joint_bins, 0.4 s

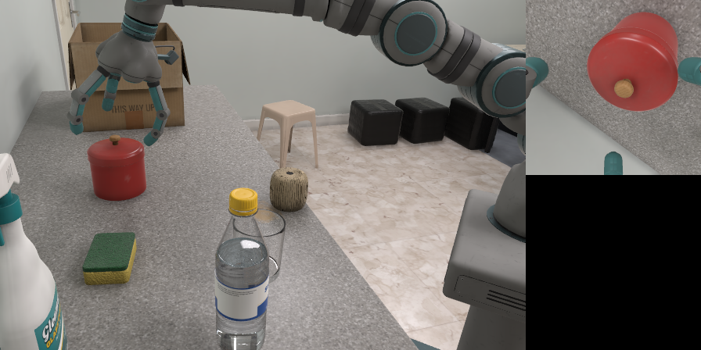R joints -28 55 -2 34 -2 71 -115, 796 324 150, 33 14 -93, -77 62 -18, 133, tips 0 -77 179, 66 38 179, -66 38 179. Camera 152 920 448, 41 -80 -44, -88 -47 4

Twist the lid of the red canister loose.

129 150 123 113 130 140 127 185 128 128 128 128 128 128 128 128 128
